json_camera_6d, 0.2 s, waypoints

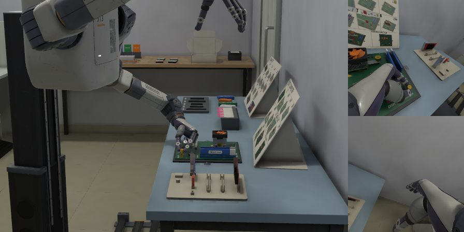R 122 -237 1436, 0 97 23, 96 6 -28, 96, tips 15 -12 123, 21 106 124, 4 106 125, -13 107 122, -28 104 102. L 36 125 2065, -26 80 -54, -96 -14 24, 2, tips 15 -33 125, 16 -56 127, 7 -44 68, -10 -41 60, -22 -41 55. Base. Camera 1431, 0 -97 -23
{"right": {"position": [0.122, -0.237, 1.436], "rotation": [0.285, -0.218, 0.933, 0.958, 0.061, -0.279], "gripper": 0.096, "thumb": [0.015, -0.012, 0.123], "index": [0.021, 0.106, 0.124], "middle": [0.004, 0.106, 0.125], "ring": [-0.013, 0.107, 0.122], "little": [-0.028, 0.104, 0.102]}, "left": {"position": [0.036, 0.125, 2.065], "rotation": [-0.119, -0.580, -0.806, -0.959, -0.142, 0.244], "gripper": 0.002, "thumb": [0.015, -0.033, 0.125], "index": [0.016, -0.056, 0.127], "middle": [0.007, -0.044, 0.068], "ring": [-0.010, -0.041, 0.060], "little": [-0.022, -0.041, 0.055]}, "base": [0.000, 0.000, 0.000]}

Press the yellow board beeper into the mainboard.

{"right": {"position": [0.122, -0.237, 1.437], "rotation": [0.285, -0.218, 0.933, 0.958, 0.061, -0.279], "gripper": 0.096, "thumb": [0.015, -0.012, 0.123], "index": [0.021, 0.106, 0.124], "middle": [0.004, 0.106, 0.125], "ring": [-0.013, 0.107, 0.122], "little": [-0.028, 0.104, 0.102]}, "left": {"position": [0.034, 0.122, 2.065], "rotation": [-0.081, -0.579, -0.811, -0.970, -0.140, 0.197], "gripper": 0.000, "thumb": [0.015, -0.042, 0.123], "index": [0.017, -0.047, 0.124], "middle": [0.007, -0.044, 0.068], "ring": [-0.010, -0.042, 0.060], "little": [-0.021, -0.041, 0.054]}, "base": [0.000, 0.000, 0.000]}
